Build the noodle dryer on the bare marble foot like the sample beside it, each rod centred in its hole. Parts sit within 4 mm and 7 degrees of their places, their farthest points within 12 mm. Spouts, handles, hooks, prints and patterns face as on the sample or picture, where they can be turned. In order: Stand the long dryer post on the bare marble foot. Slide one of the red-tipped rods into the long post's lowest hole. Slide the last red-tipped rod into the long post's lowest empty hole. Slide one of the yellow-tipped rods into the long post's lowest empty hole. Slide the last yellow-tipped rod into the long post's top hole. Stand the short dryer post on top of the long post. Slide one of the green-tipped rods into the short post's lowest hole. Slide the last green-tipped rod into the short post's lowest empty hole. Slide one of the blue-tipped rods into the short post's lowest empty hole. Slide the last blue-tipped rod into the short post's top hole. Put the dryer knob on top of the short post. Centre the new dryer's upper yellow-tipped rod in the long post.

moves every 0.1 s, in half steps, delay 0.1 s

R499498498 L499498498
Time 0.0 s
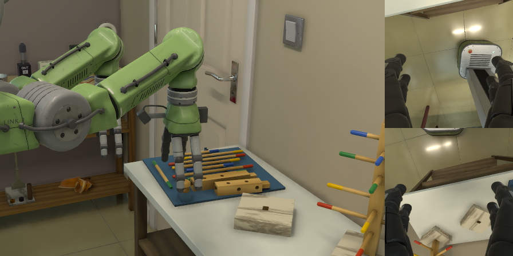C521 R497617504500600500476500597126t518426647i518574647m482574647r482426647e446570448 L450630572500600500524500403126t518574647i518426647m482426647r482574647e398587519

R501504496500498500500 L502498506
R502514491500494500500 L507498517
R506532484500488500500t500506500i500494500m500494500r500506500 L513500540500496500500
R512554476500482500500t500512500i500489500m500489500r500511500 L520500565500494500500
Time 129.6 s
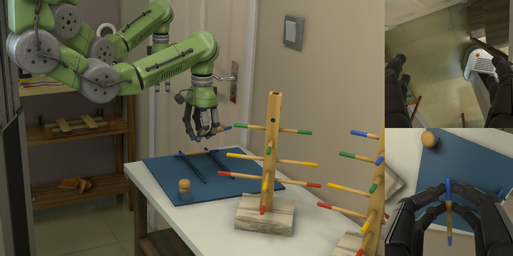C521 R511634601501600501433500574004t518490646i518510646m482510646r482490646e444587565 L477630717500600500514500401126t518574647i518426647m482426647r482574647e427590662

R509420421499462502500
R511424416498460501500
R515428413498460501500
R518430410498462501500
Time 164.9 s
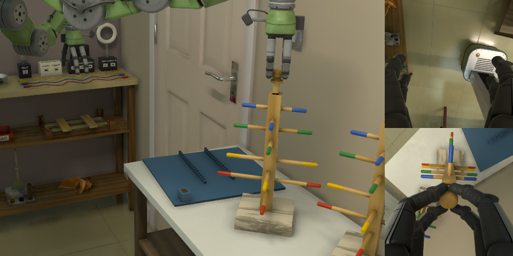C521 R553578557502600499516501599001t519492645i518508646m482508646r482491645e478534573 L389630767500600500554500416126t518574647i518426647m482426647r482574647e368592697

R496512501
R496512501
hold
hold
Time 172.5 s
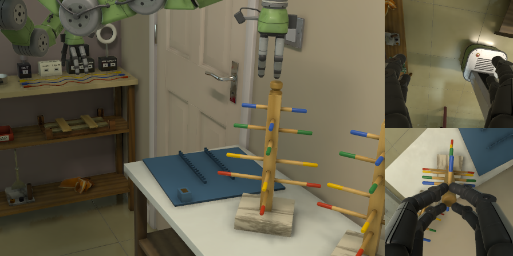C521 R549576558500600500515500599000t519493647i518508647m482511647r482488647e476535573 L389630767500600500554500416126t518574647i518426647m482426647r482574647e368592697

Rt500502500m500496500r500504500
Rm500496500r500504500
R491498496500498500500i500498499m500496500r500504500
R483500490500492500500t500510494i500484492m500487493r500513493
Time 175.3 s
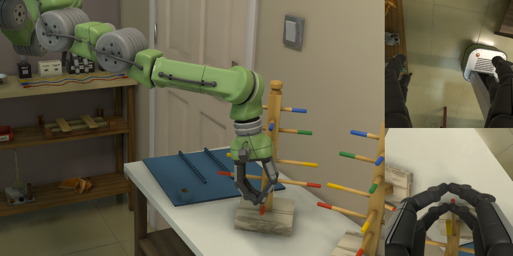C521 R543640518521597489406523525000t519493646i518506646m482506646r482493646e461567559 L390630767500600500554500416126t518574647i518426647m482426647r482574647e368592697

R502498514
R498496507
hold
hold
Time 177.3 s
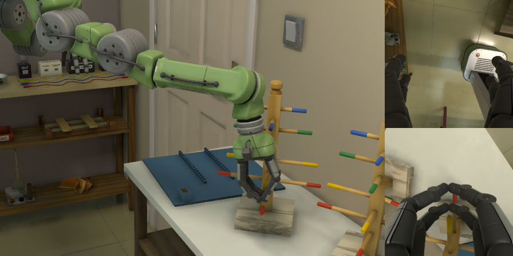C521 R544640519522597487406524524000t519493646i518506646m482506646r482493646e461567560 L389630767500600500554500416126t518574647i518426647m482426647r482574647e368592697

R492532477
R493540483
R494544493
R498540499r500504499
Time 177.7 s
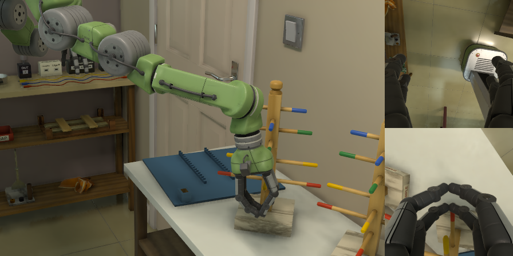C521 R543648515522597488406524524000t519493646i518506646m482506646r482493646e462568558 L389630767500600500554500416126t518574647i518426647m482426647r482574647e368592697

R499528502
R499516502
R497506503
hold
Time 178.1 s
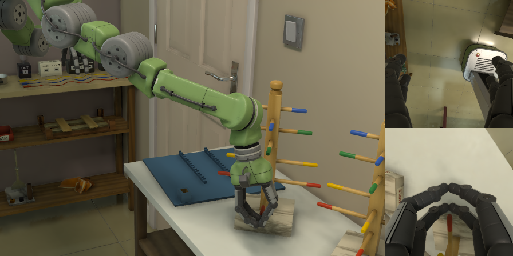C521 R543653516522597488406524524000t519493646i518506646m482506646r482493646e464569557 L389630767500600500554500416126t518574647i518426647m482426647r482574647e368592697

Ri500496499
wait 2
R499498502
R500498506502500499500
R501498510
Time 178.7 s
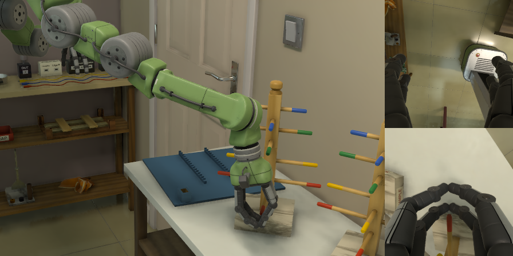C521 R543653516522597488406524524000t519493646i518506646m482506646r482493646e463569557 L389630767500600500554500416126t518574647i518426647m482426647r482574647e368592697

R500498515
R499496513
R500496508
hold
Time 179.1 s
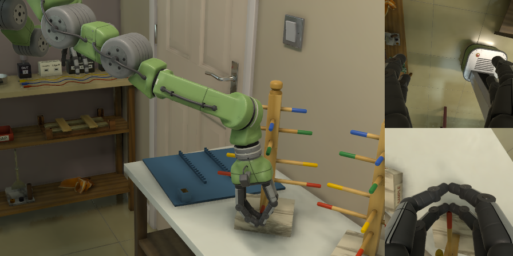C521 R543653518522597488406524524000t519493646i518506646m482506646r482493646e463569559 L389630767500600500554500416126t518574647i518426647m482426647r482574647e368592697

R496498501
R493498491500502500500
R489498484500504500500
R479494485502510499500
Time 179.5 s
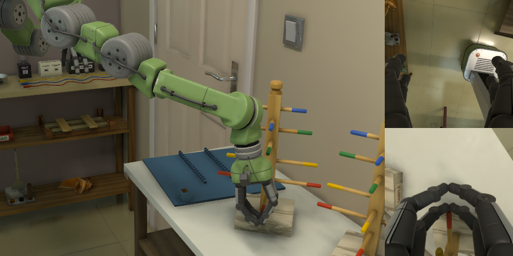C521 R543653518522597488406524525000t519493646i518506646m482506646r482493646e463569558 L389630767500600500554500416126t518574647i518426647m482426647r482574647e368592697

R466492489506516498500i500497498r500503498
R454488500507526496500t500498499i500501499m500500499r500500499
R450484514509534495500t500491500i500509500m500507500r500494500
R447480525509536495500t500488501i500514501m500511501r500490501
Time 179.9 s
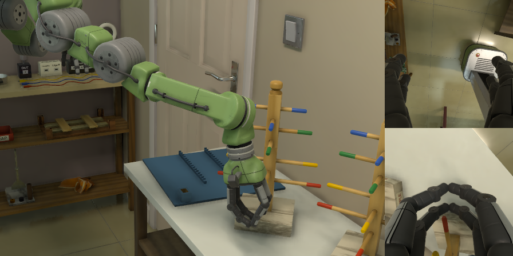C521 R537652516522597489410524537000t519492646i518506646m482506646r482493646e457573559 L390630767500600500554500416126t518574647i518426647m482426647r482574647e368592697

R450478529510536497500t500490501i500512501
R453480534510538497500t500496500
R458480537510538497500i500501500m500502500
R461480540512538497500t500501500
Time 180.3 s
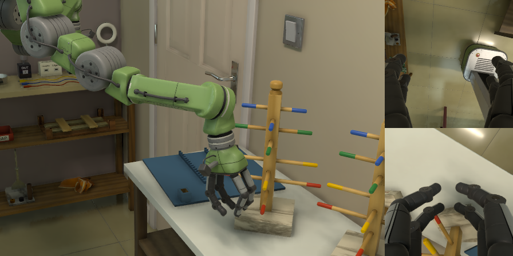C521 R526647523522597489426524563022t518481646i518519647m482517647r482483647e444581567 L389630767500600500554500416126t518574647i518426647m482426647r482574647e368592697

R464478541512538497500
R467478547510536497500i500499500
R470478548510536497500t500501500
R474478549512538497500i500499500
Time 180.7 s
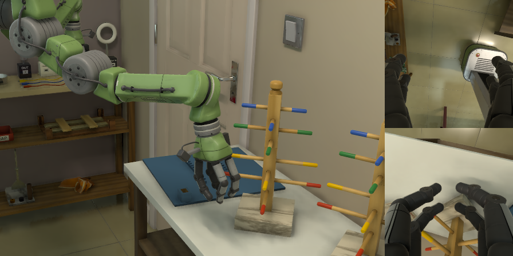C521 R519643532522597491447520582020t518482646i518518647m482517647r482483647e435584573 L389630767500600500554500416126t518574647i518426647m482426647r482574647e368592697

R477478550512538497500i500499500
R481480551510536497500
R484482552510536497500
R488482553512536497500
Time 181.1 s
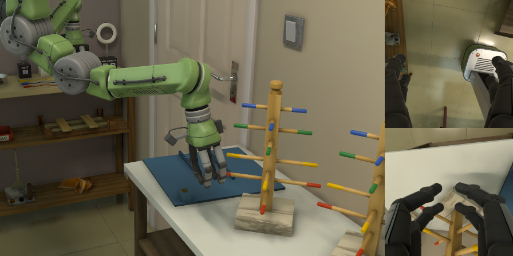C521 R515639543522597491472515595019t518482646i518517647m482517647r482483647e429586578 L389630767500600500554500416126t518574647i518426647m482426647r482574647e368592697

R492482554512536497500
R497484555509536495500
R499488556509538495500
R505490555512536497500
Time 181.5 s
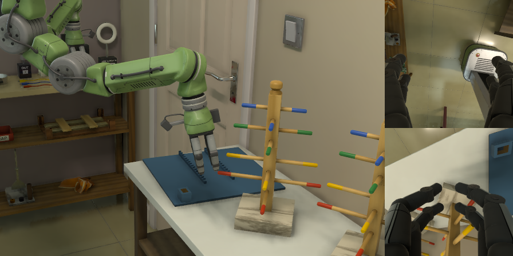C521 R514635553523597492495509599019t518482646i518517647m482517647r482483647e427587581 L389630767500600500554500416126t518574647i518426647m482426647r482574647e368592697

R511492553512534497500
R518494541510528497500
R518496528506522498500
R516498514504512499500
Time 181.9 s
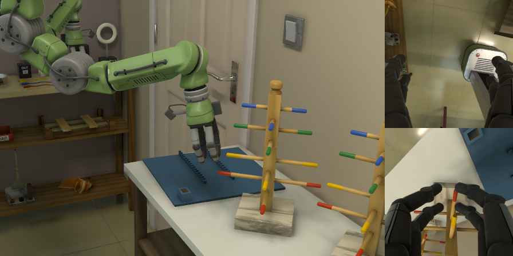C521 R516634564523597493520502598019t518482646i518517647m482517647r482483647e427587583 L389630767500600500554500416126t518574647i518426647m482426647r482574647e368592697

R511498503
hold
R499498498
hold
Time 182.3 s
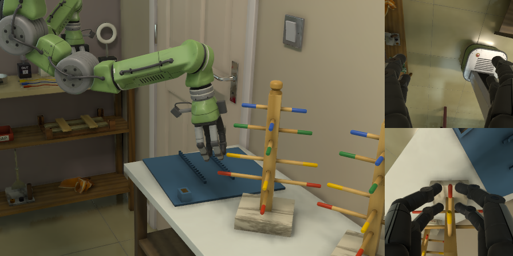C521 R519634566523597494525500597019t518482646i518517647m482517647r482483647e430587583 L389630767500600500554500416126t518574647i518426647m482426647r482574647e368592697

hold
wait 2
R501500498
hold
hold
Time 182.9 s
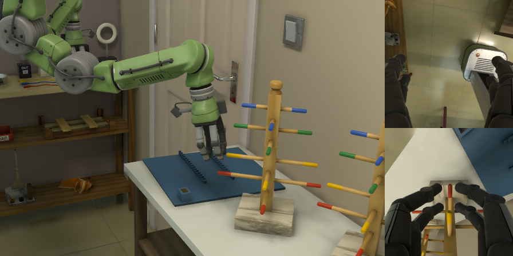C521 R519634566523597494525500597019t518482646i518517647m482517647r482483647e430587583 L389630767500600500554500416126t518574647i518426647m482426647r482574647e368592697

hold
R501500498
R507500496
R515500494
R523498492
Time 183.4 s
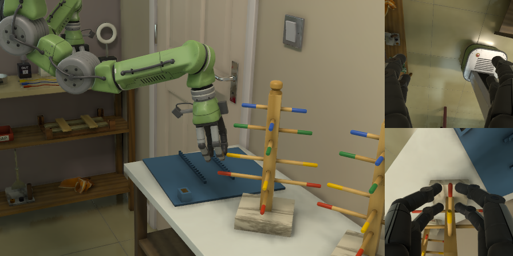C521 R520634565523597494525500597019t518482646i518517647m482517647r482483647e431587583 L389630767500600500554500416126t518574647i518426647m482426647r482574647e368592697

R521500494
R515500496
R508500498
R501498498
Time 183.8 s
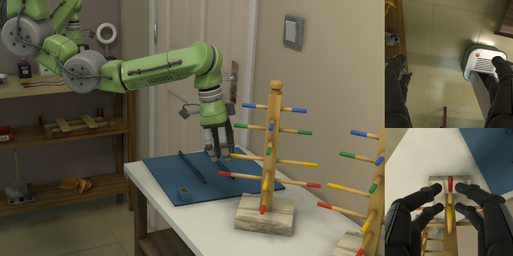C521 R524634564523597494525500597019t518482646i518517647m482517647r482483647e435586582 L389630767500600500554500416126t518574647i518426647m482426647r482574647e368592697

hold
Rt500502501i500497500m500497500r500504500
Rt500504501i500495500m500495500r500506500
Rt500505500i500495500m500495500r500506500
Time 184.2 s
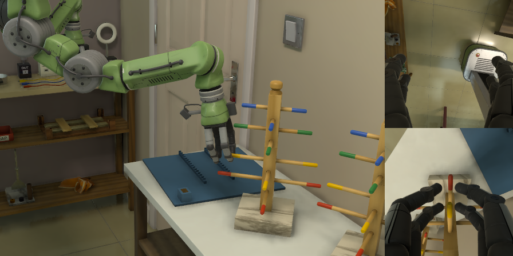C521 R525634564523597494525500597016t518484647i518516647m482516647r482485647e435586582 L389630767500600500554500416126t518574647i518426647m482426647r482574647e368592697

Rt500506500i500495500m500494500r500506500
Rt500506500i500495500m500494500r500506500
Rt500505500i500495500m500499500r500501500
Rt500506500i500495500m500500499r500501499
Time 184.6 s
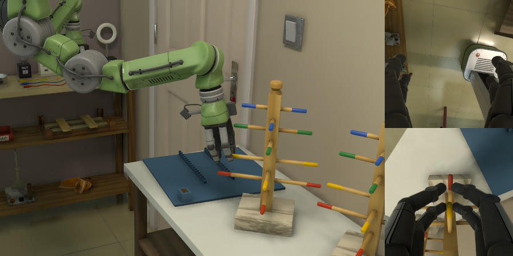C521 R525634564523597494525500597005t519490647i518511647m482512648r482489648e435586582 L389630767500600500554500416126t518574647i518426647m482426647r482574647e368592697

Rt500503499m500496498r500504498
Rt500503498i500495498m500490497r500510497
R496498499t500506497i500490495m500486495r500514495
Rt500505497i500492495m500488495r500513495
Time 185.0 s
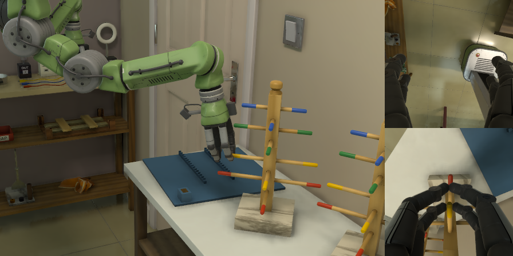C521 R525634564523597494525500597000t519494647i518507647m482512647r482490647e435586582 L389630767500600500554500416126t518574647i518426647m482426647r482574647e368592697

R494500500t500502499i500497498m500492497r500508497
R494500502
hold
R498498499
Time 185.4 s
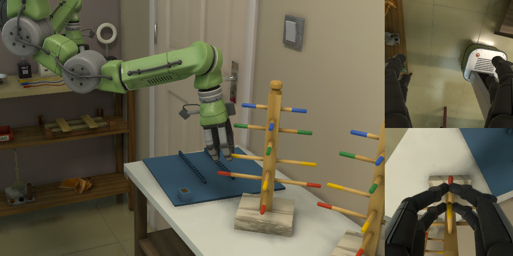C521 R524634564523597494525500597000t519494646i518507646m482511647r482490648e434586582 L389630767500600500554500416126t518574647i518426647m482426647r482574647e368592697

Rt500499500i500500499m500496498r500504498
Rt500493500i500506500m500502498r500497498
Rt500489500i500510501m500506499r500493499
Rt500490500i500510501m500506500r500492499
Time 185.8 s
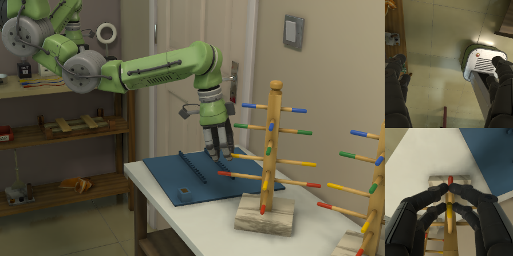C521 R524634564523597494525500597001t519492646i518508646m482512647r482489647e434586582 L389630767500600500554500416126t518574647i518426647m482426647r482574647e368592697

Rr500494500
hold
Rr500499500
hold
R492498502
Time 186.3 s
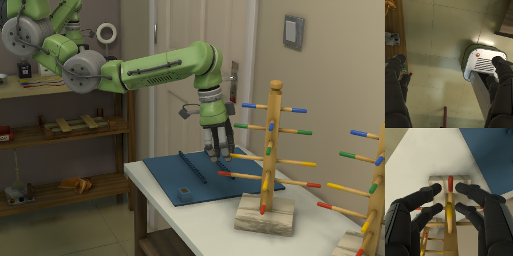C521 R524634564523597494525500597020t518482646i518518647m482518647r482482646e434586582 L389630767500600500554500416126t518574647i518426647m482426647r482574647e368592697

R483498505
R469498509
R458496514t500497500i500503500m500504500r500497500
R451490526t500495500i500505500m500505500r500495500
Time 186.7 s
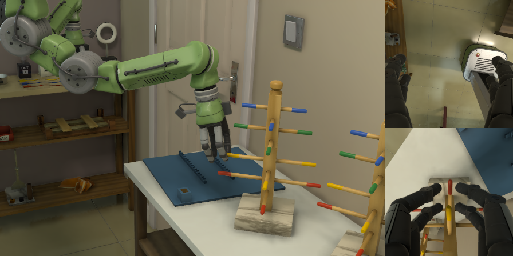C521 R521634565523597494525500597020t518482646i518518647m482518647r482482646e431587583 L389630767500600500554500416126t518574647i518426647m482426647r482574647e368592697

R452482543502502499500
R464474562
R479470574500500500500
R494468581
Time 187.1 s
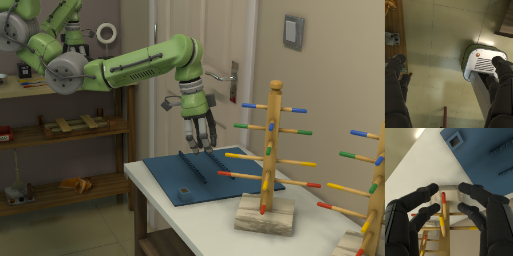C521 R511630576524597494526500597030t518477646i518523647m482522647r482477646e422588587 L389630767500600500554500416126t518574647i518426647m482426647r482574647e368592697

R503472578
R506478559
R504486536
R500492515
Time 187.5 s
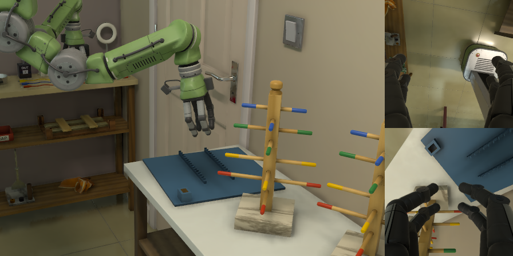C521 R512625590524597493525500597030t518477646i518523647m482523647r482477646e423587589 L389630767500600500554500416126t518574647i518426647m482426647r482574647e368592697

R497496503
hold
hold
R499500498
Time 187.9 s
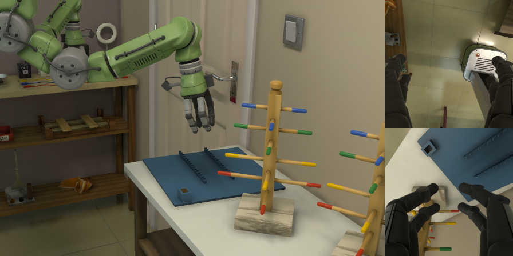C521 R512624592524597494525500597030t518477646i518523647m482523647r482477646e423586590 L389630767500600500554500416126t518574647i518426647m482426647r482574647e368592697

hold
hold
hold
hold
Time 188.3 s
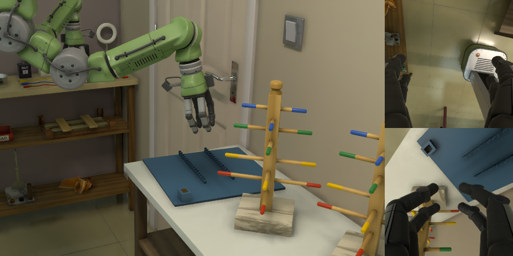C521 R512624592524597494525500597030t518477646i518523647m482523647r482477646e424586590 L389630767500600500554500416126t518574647i518426647m482426647r482574647e368592697

hold
hold
hold
hold
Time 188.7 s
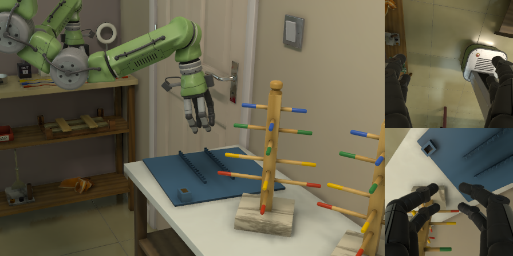C521 R512624592524597494525500597030t518477646i518523647m482523647r482477646e424586590 L389630767500600500554500416126t518574647i518426647m482426647r482574647e368592697

hold
hold
hold
hold
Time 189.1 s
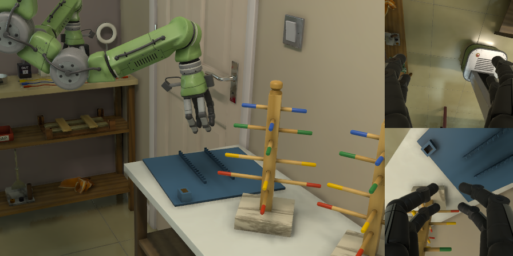C521 R512624592524597494525500597030t518477646i518523647m482523647r482477646e424586590 L389630767500600500554500416126t518574647i518426647m482426647r482574647e368592697

done
